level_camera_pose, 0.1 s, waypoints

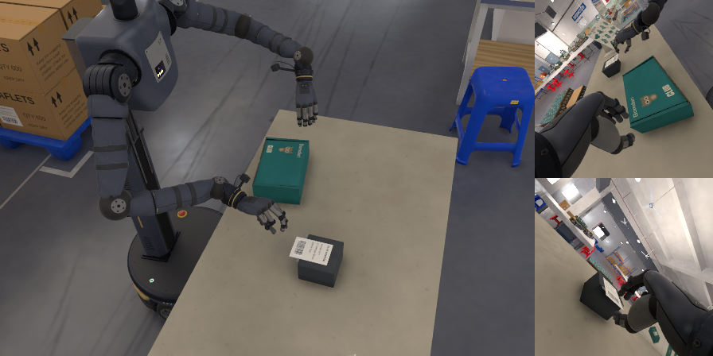R -47 1159 936, 50 71 -49, 71 -66 -25, 29, tips 15 25 124, 24 68 125, 7 69 125, -10 40 66, -22 39 60. L 48 1112 1393, 0 100 -9, 1 9 100, 29, tips 15 -25 124, 21 -69 125, 4 -69 125, -13 -70 121, -28 -72 109. Base. Camera 1264, -5 71 70, 100 7 0
R488790484550571451571434475029t500500500i500500500m500500500r500500500l500500500 L512778598500600491501509600029t500500500i500500500m500500500r500500500l500500500 B500500500

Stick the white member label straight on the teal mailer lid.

R491790480551569449569432476029t500499500i500501501r501500500 L512778598500600492502508600030 B501500500
